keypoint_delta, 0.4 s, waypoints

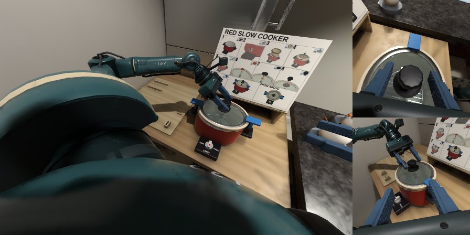R 329 225 153, -51 32 80, 84 0 54, 60. L 202 313 355, 72 58 -39, -48 0 -88, 60. Base. Head 50 49. Camera 504, 0 75 66, 100 0 0

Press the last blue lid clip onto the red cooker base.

R500500500 L500503500512501524486500477 B500500500
